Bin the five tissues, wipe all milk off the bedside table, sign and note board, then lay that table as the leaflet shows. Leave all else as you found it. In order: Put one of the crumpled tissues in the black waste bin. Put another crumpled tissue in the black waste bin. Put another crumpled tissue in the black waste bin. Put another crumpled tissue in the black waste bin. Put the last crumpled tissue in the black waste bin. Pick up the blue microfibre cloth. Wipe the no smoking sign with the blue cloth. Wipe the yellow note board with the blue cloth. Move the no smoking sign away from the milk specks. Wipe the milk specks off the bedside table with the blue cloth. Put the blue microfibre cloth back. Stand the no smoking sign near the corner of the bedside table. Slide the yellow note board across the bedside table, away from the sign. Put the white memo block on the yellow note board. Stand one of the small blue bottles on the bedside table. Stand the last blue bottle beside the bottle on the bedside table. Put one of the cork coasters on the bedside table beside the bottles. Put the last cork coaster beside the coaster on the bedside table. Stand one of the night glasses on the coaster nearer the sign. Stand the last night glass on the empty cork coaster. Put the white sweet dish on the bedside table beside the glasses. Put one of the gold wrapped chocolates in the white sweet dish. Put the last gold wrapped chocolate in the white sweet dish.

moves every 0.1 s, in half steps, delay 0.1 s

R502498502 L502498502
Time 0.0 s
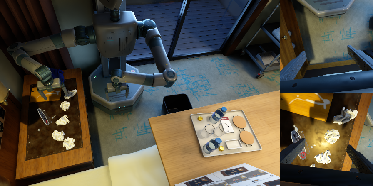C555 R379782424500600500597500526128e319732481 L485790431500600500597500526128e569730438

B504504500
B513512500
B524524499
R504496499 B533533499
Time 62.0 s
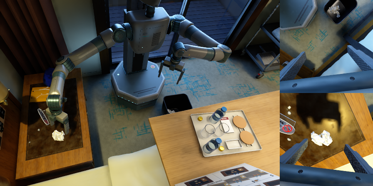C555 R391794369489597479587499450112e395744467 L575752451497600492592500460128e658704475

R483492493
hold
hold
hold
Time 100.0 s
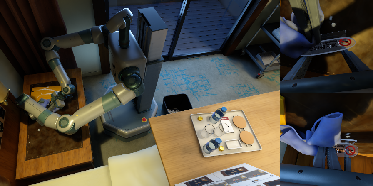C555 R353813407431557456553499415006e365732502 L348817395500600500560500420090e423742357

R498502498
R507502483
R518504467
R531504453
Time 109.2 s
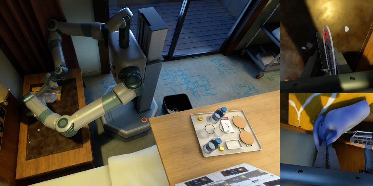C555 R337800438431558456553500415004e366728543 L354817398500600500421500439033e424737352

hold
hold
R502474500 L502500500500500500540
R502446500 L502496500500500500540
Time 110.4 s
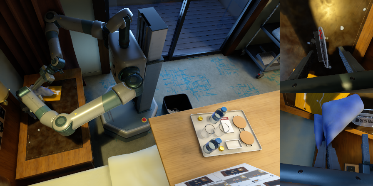C555 R337779438431558456553500415004e365713545 L354801399500600500420500439076e423728350

hold
hold
hold
hold
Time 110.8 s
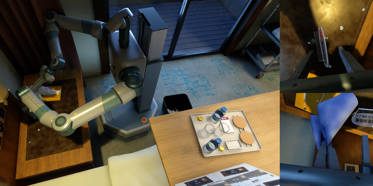C555 R337779438431558456553500415004e365713546 L354801399500600500420500440076e423728350

hold
L512510510500500502496
L521522518500502502493
L523544518
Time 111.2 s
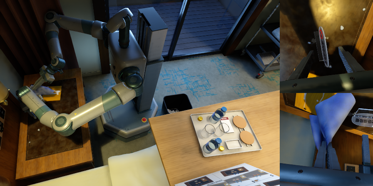C555 R337779438431558456553500415004e365713546 L355802399500600500420500440069e423728350

L516556513
L509560508
L504556503
L502546500
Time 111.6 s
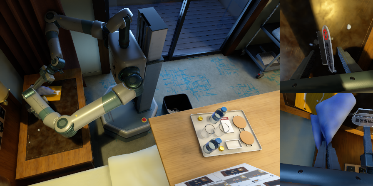C555 R337779438431558456553500415004e365713546 L357813402500600500420500440069e425735350

L502538500
L502524500
hold
hold
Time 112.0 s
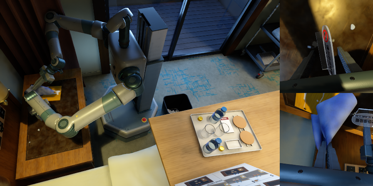C555 R337779438431558456553500415004e365713546 L357818402500600500420500440069e425738351

L502498500500500500465
hold
hold
hold
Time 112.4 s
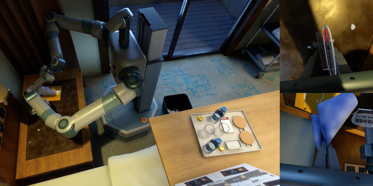C555 R337779438431558456553500415004e365713546 L357818402500600500420500440041e425738351

hold
L502498498500500500492
hold
hold
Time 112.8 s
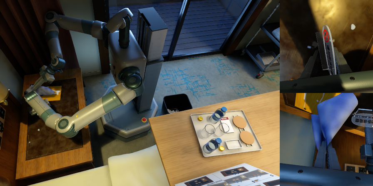C555 R337779438431558456553500415004e365713546 L357818402500600500420500440041e425738351

hold
hold
L504474501
L512454502500502500500
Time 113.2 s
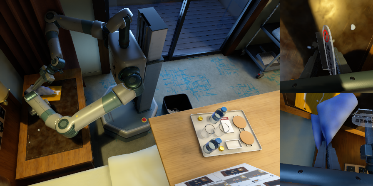C555 R337779438431558456553500415004e365713546 L358817402500600500420500440041e425738351

L544444506500506500500e513470470
L580456508500510500500e531478451
L612474512500512500500e545490439
L625488514500512498500e549502442
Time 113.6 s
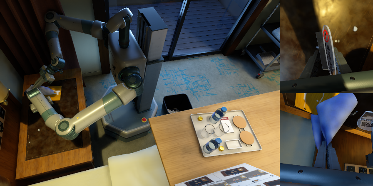C555 R337779438431558456553500415004e365713546 L368810403499600500417499444041e429733343

L633496516500514498500e550508446
L635498516501514496500e547508451
L635500516500514498500e546510455
L629502515500514498500e543512461
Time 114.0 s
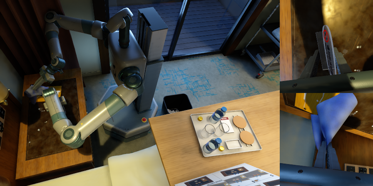C555 R337779438431558456553500415004e365713546 L391809404499600500413499451041e437734334

L611518514500512498500e537520472
L585534511
L552544507501504496500
L524546504500502498521
